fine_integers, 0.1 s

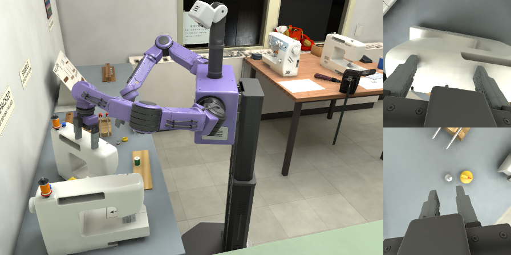R 532 -177 144, 34 -19 -92, -47 -88 1, 30. L 563 223 282, 10 5 -99, 82 -58 5, 94. Base. Camera 113 1308 973, 2 -87 -49, -100 -3 2
53151,-17699,14435,28954,-7160,5889,2994,56273,22317,28201,27810,14434,1748,9400,0,0,0

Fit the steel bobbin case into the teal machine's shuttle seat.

53520,-18201,12612,28832,-7366,6123,2994,56194,22362,28195,27809,14432,1748,9400,11,0,-4
